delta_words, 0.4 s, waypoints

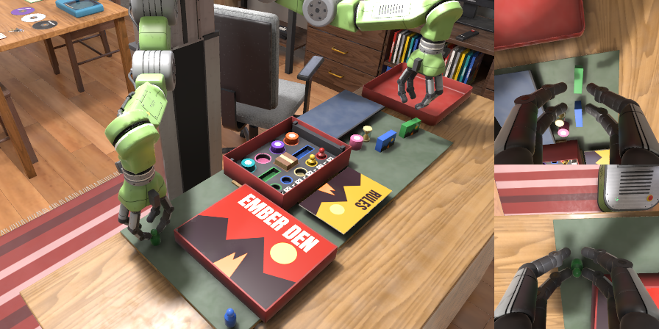R -216 694 639, -4 100 4, 72 0 69, 15, tips 18 -16 146, 18 15 146, -18 15 146, -18 -15 146. L 476 617 1048, 0 100 0, 56 0 -83, 29, tips 18 22 147, 18 -22 147, -18 -22 147, -18 22 146. Base. Camera 1546, 0 63 78, 100 0 0

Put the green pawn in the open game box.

R right 1 up 4 close 15t500515493i500477490m500477490r500522490 L close 1t500500500i500501500m500500499r500500500 B500500500
